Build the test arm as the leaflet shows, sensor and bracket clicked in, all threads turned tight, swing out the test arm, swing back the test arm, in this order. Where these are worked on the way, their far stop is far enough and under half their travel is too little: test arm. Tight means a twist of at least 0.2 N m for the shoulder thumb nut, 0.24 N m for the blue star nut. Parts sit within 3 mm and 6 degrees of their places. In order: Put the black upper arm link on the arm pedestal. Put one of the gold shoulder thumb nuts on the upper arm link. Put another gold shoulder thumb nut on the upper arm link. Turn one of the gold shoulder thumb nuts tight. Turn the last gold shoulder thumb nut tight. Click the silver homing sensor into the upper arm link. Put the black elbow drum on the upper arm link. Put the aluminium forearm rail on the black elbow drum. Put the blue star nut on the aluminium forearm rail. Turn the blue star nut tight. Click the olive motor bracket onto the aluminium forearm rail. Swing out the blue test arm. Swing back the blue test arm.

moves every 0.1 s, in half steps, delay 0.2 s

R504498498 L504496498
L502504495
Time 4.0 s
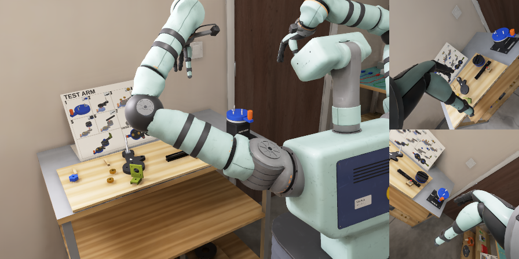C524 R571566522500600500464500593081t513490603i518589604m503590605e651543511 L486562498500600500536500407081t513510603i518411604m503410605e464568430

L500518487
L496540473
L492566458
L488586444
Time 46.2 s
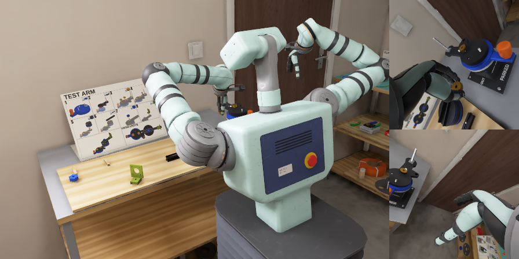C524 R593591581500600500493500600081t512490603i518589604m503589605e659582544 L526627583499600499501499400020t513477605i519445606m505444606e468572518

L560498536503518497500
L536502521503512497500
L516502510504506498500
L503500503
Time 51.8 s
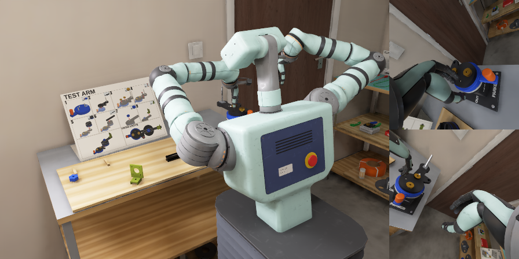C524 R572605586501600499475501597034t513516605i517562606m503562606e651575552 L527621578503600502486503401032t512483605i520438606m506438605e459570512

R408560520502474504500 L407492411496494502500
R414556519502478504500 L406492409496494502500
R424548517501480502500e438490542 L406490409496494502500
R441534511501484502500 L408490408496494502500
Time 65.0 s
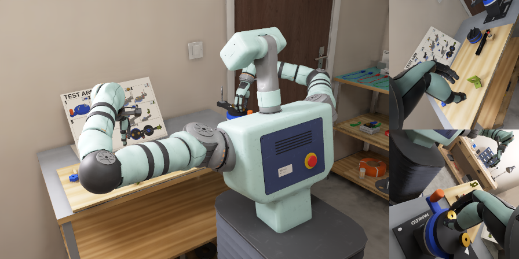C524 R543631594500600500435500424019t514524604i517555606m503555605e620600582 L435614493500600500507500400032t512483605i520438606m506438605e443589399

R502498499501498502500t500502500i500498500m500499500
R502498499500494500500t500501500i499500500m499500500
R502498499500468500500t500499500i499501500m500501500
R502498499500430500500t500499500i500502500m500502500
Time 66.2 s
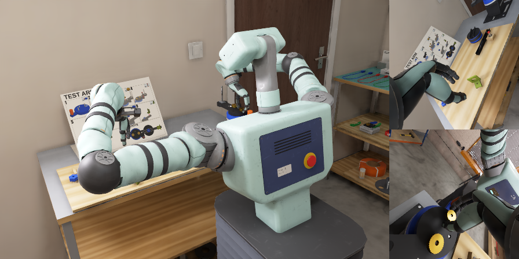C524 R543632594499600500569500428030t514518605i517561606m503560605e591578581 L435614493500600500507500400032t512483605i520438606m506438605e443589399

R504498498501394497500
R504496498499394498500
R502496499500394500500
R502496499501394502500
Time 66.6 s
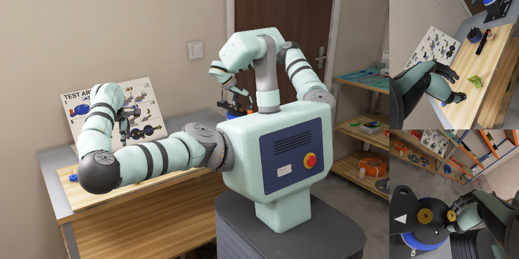C524 R543632594500600499599500512030t513518605i517561605m503560605e587568576 L435614493501600500507500400032t512483605i520438606m506438605e443589399

R504498498500394500500e546486494
R504498498500396500500
R502496499501396502500
R502496499501396502500
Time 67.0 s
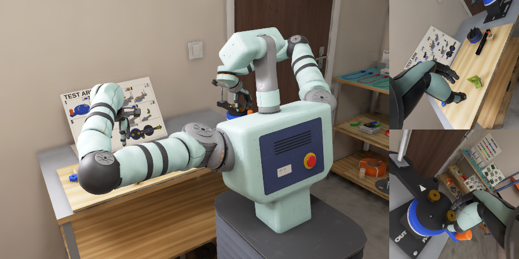C524 R543632594500600500560500580030t513518605i517561605m503560605e597563574 L435614493501600500507500400032t512483605i520438606m506438605e443589399

R504498498500396500500
R504498500498396501500
R504498500498396501500
R504498500499396503500
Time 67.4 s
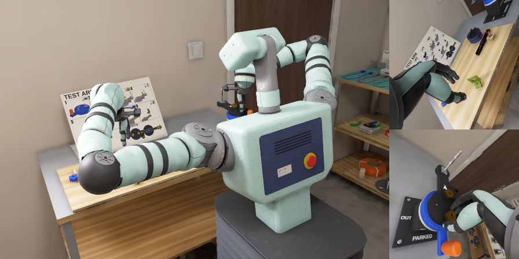C524 R543632594501600500493500600030t513518605i517561605m503560605e616566572 L435614493501600500507500400032t512483605i520438606m506438605e443589399

R504498500499396503500
R504498500498394501500
R503496501499420503500
R501496502497464503500
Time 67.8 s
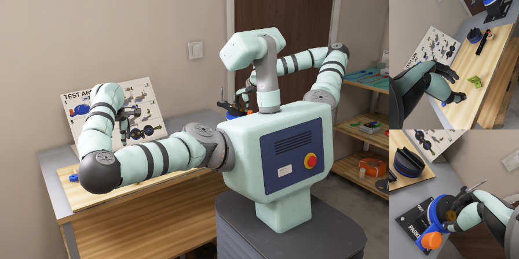C524 R543632593501600501418500558030t513518605i517561605m503560605e633574568 L435614493501600500507500400032t512483605i520438606m506438605e443589399

R501498502496492502500
hold
hold
Rt500506500i500496500m500495500
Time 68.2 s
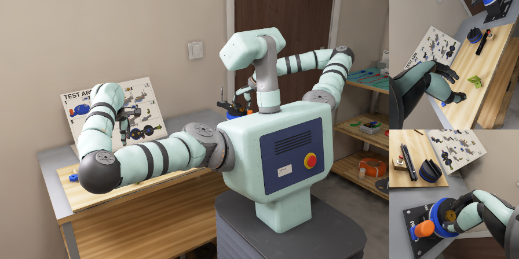C524 R543632594500600500413500550030t513518605i517561605m503560605e635575568 L435614493501600500507500400032t512483605i520438606m506438605e443589399

hold
Ri500496500m500495500
Rt500502499i501500500m500499499
Rt500506498i500498499m500499499
Rt500508498i500496499m500498499
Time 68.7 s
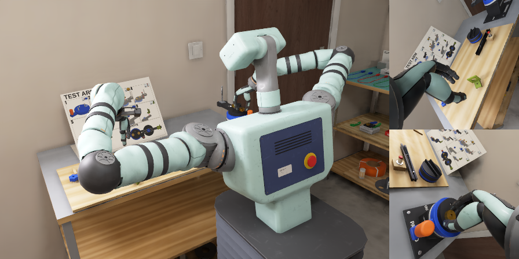C524 R543632594500600500414500550022t513523605i518557605m503555605e635575568 L435614493500600500507500400032t512483605i520438606m506438605e443589399

R501498497500524500500
R501498497500566500500t500508498
R500496500502596499500t501508498i500495499m500498499e450472516
R500496500502608499500t502509498i499494499m500497499
R500496500502608499500t502511497i499493498
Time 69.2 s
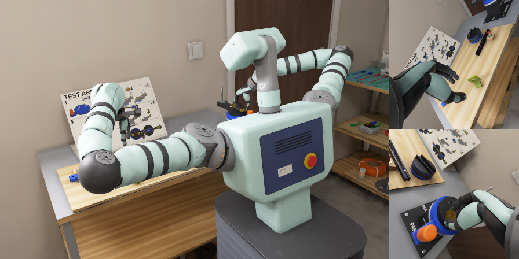C524 R543632594500600499434501575019t512525604i518557605m503555605e630572569 L435614493500600500507500400032t512483605i520438606m506438605e443589399

R501498502502608499500t502513496i499493498m501497499
R501498502502608499500
R502496499502608499500t502515495i500492498m500497499
R503498501500608500500
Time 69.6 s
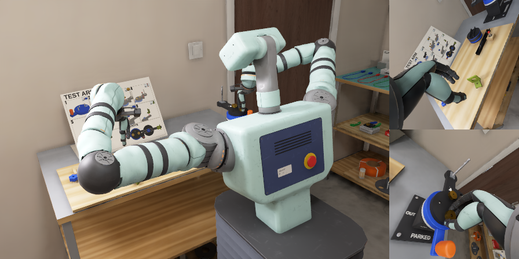C524 R543632594500600499510501599018t512524604i518555605m503554604e610566574 L435614493500600500507500400032t512483605i520438606m506438605e442589399

R503498501499608498500
R504498500499608498500
R504498500500608500500t504515496i499493498m501496499
R504498500500608500500
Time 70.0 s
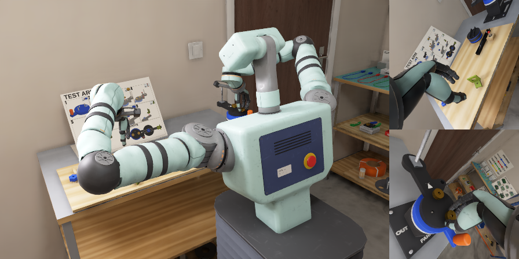C524 R543632594500600500579501561018t511525604i519555605m503554604e593565575 L435614493500600500507500400032t512483605i520438606m506438605e443589399

R504498500499608498500
R504498498499606498500t504514496
R504498498500606500500t504512497i499494499m500497499
R504498500498608501500t504511497i499495499
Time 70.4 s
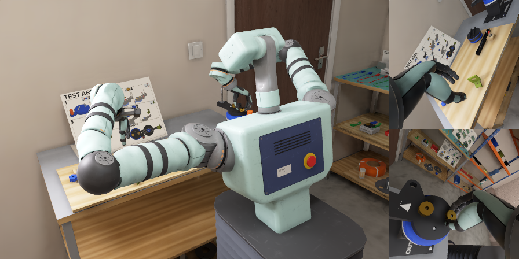C524 R543632594500600500597500474018t512525604i518555605m504554605e587571578 L435614493500600500507500400032t512483605i520438606m506438605e443589399

R506498499498608501500t503509497m500498499e533546520
R505498498500608500500t502507498i499496498
R504498498501608502500t502507499i499497499m500499500
R506498499499606503500t502509498i499495499m500498500
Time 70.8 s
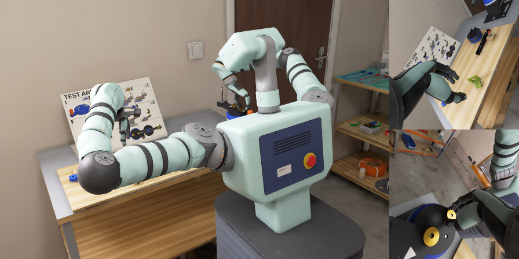C524 R543632594501600501556500417018t513524604i518556605m503554605e594581582 L435614493501600500507500400032t512483605i520438606m506438605e443589399

R505498498499608503500t502513496i500492498m500497499
R504498498499608503500i500492498
R504498498499608503500t502511497i500494498e587548489
R503498497497584503500t501509497m501498499
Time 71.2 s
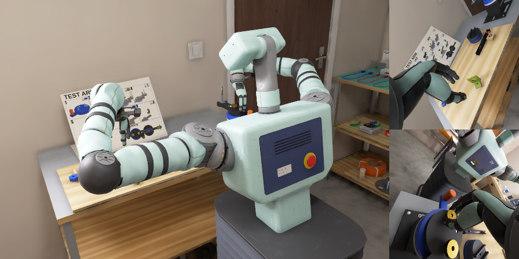C524 R543632594501600501469502405018t514525604i518556605m503554605e611593583 L435614493501600500507500400032t512483605i520438606m506438605e443589399

R503496497497542503500t501509498i499495499
Rt502511497i499494499m501497499
R501498497t503513496i499492498m500495499
hold
